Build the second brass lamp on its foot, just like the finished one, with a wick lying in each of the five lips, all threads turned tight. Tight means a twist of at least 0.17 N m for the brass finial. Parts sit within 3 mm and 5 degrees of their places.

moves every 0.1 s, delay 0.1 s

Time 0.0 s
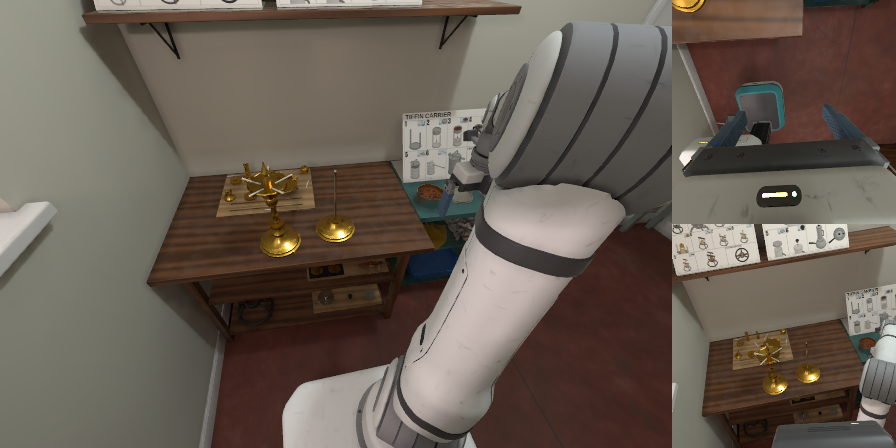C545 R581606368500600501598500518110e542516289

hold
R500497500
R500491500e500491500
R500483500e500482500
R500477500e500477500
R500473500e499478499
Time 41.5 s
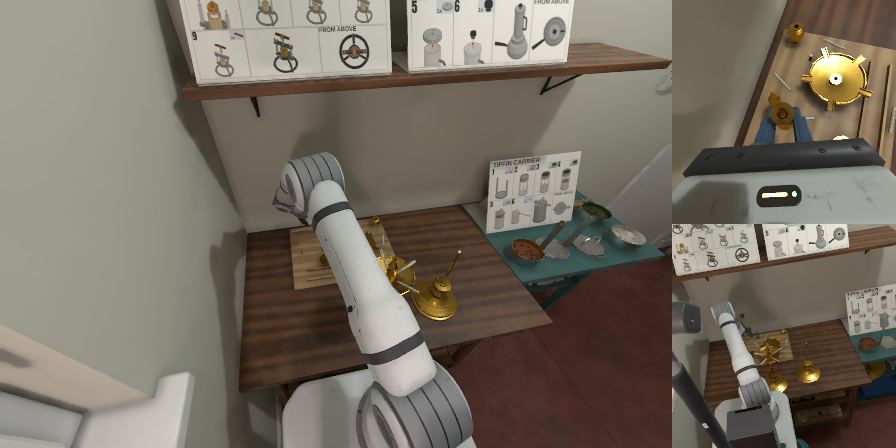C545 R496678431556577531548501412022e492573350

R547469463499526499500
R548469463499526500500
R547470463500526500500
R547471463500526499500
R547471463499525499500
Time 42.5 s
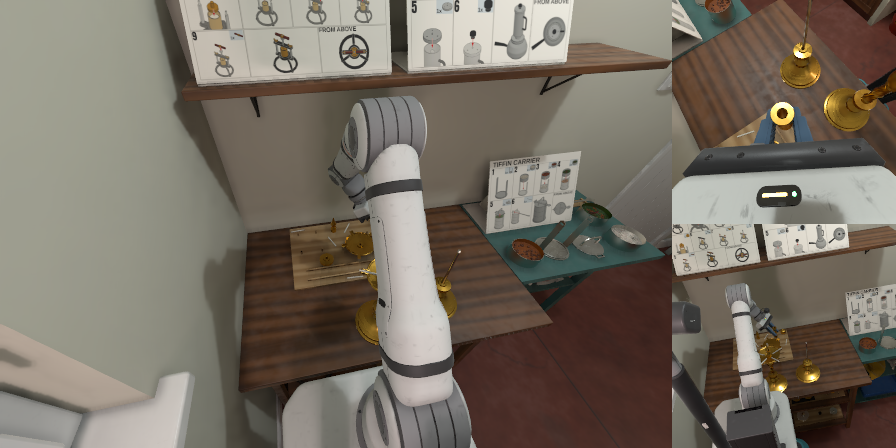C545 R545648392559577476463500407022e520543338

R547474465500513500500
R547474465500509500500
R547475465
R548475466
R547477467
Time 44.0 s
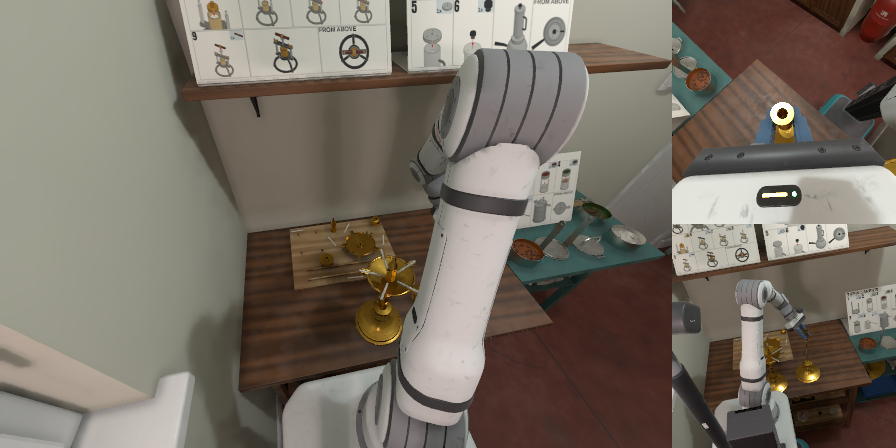C545 R589628361554577466447500415022e542524311

R500503499
R500506499
R500508499
R500509500
R500517500
R500528500
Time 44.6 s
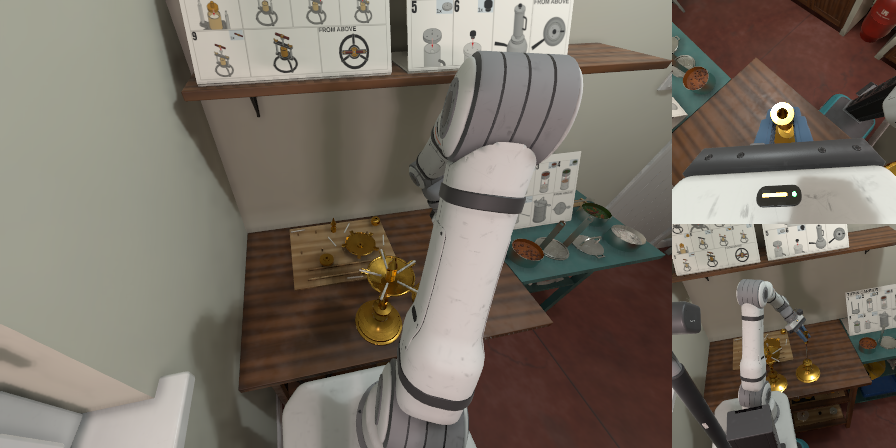C545 R589631361554577466447500415022e542525312

R500542500
R500552500
R500557500
R500555501
R500546501
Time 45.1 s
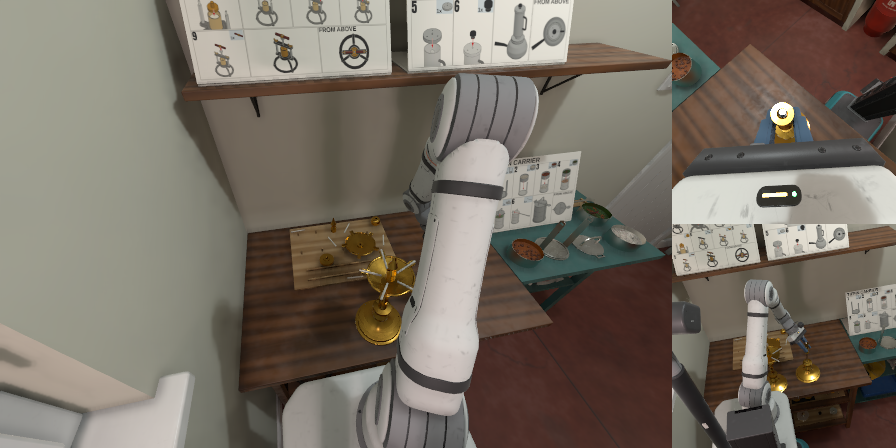C545 R589654361554577466447500415022e545534327

R500534500
R500518500
R500507500500500500517
hold
hold
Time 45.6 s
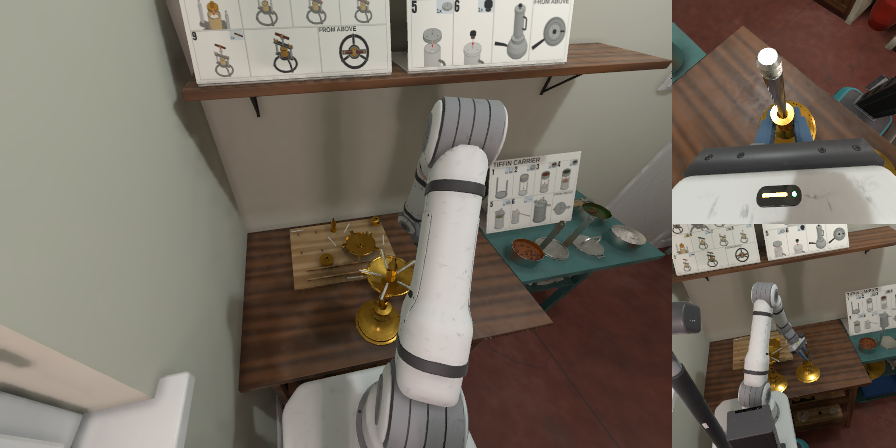C545 R589670361554577466447500415022e548543338

hold
R500500500
hold
hold
hold
R491493505
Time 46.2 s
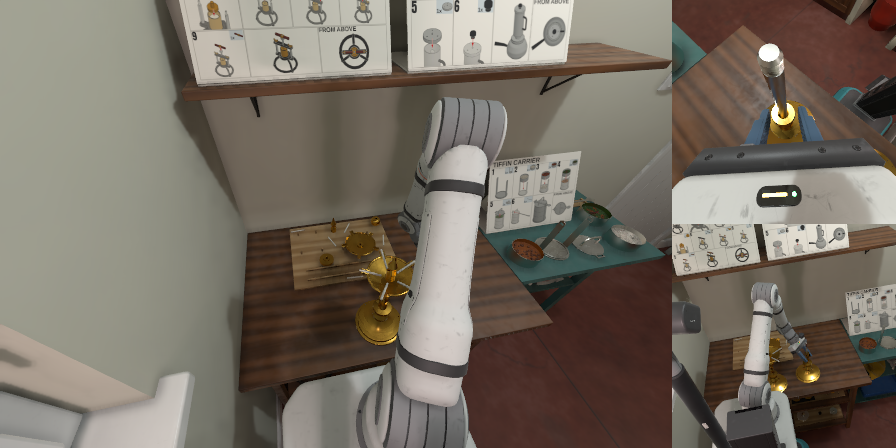C545 R589670361555577466447500415039e548543338

R482487511
R477483515
R475485518
R473491528
R470498539500500500515
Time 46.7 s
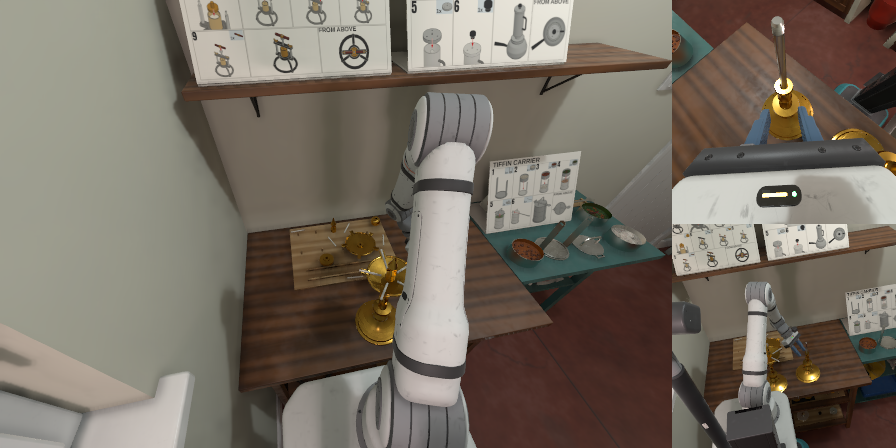C545 R579664369555577466447500415039e541541337

R468505550500495500500
R468509556500489500500
R469512560500480500500
R470514562500472500500
R471516563500465500500
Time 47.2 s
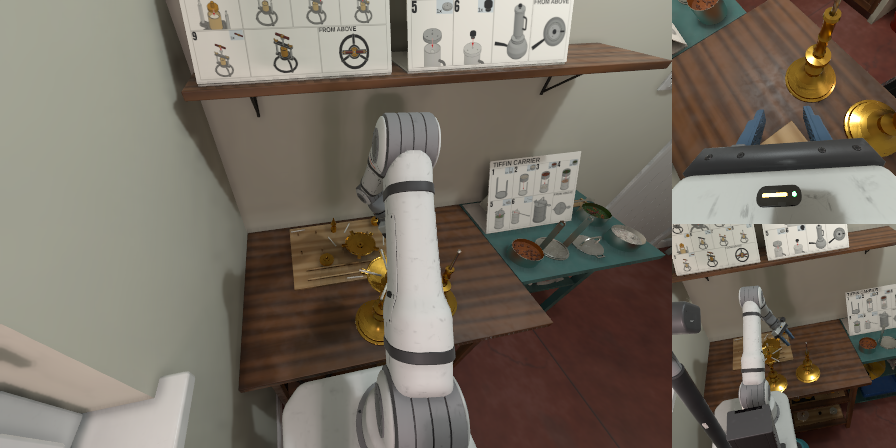C545 R562667397560577478466500406054e530551347

R471517564501461500500
R472518565501459501500
R472520565500459501500
R473522564500460500500
R476524559501462500500
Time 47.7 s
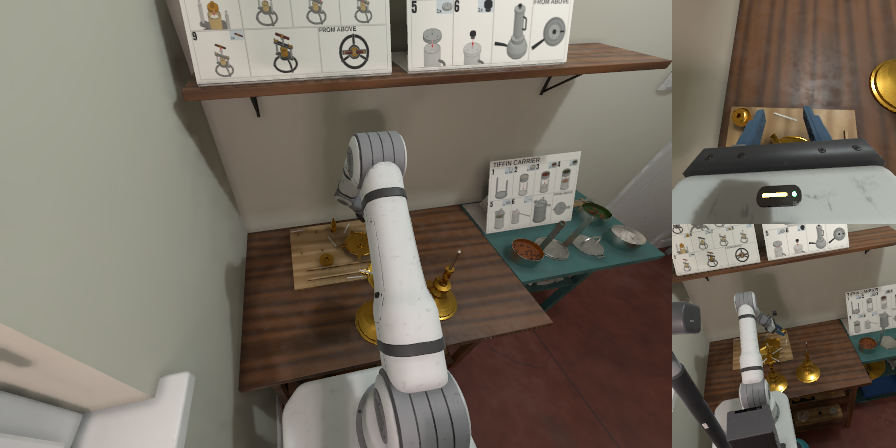C545 R547677431560577522535499406054e521563354

R484521544501470501500
R493517527501479501500
R498510513501489501500
R500504505
hold
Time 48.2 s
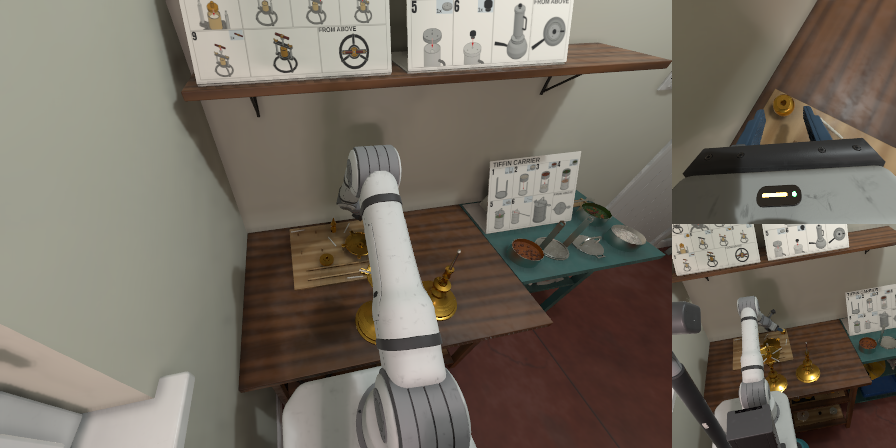C545 R541686447547577543568500426054e521572359

R501500500
hold
hold
R503507503
R507514506
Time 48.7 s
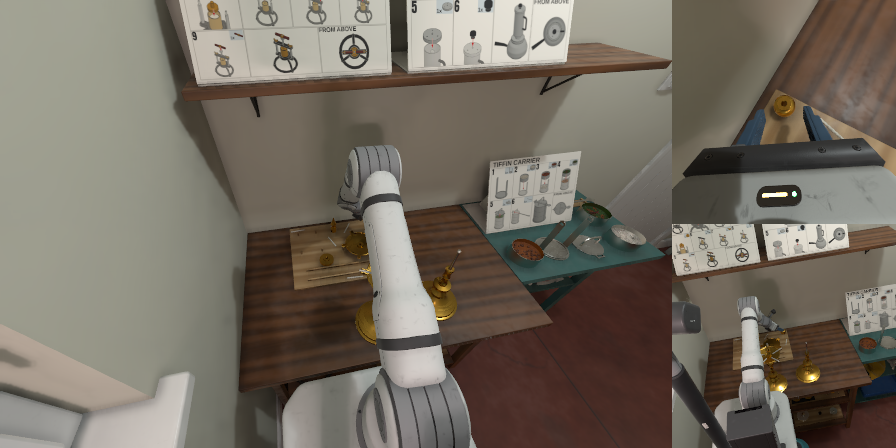C545 R541686448547577544568500427054e521572359

R511521509
R512522510
R511522509
R509518508
R505511505
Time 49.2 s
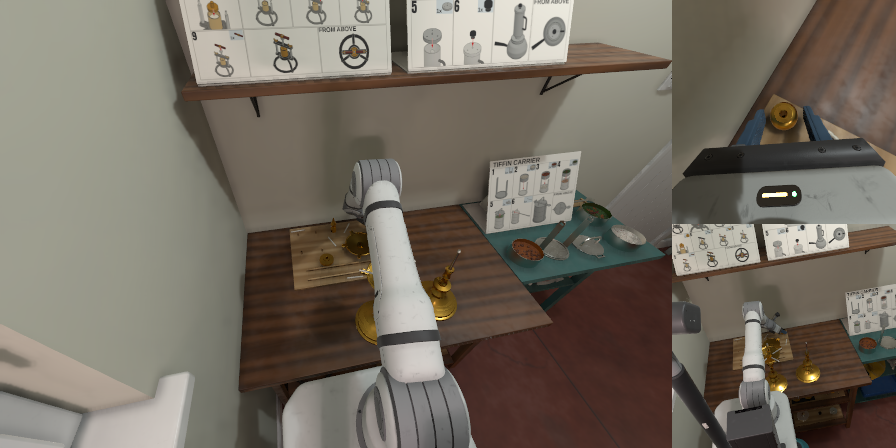C545 R546697452547577544568500427054e524582363

R502504502
R501501500
hold
hold
R500499500500500500473
hold
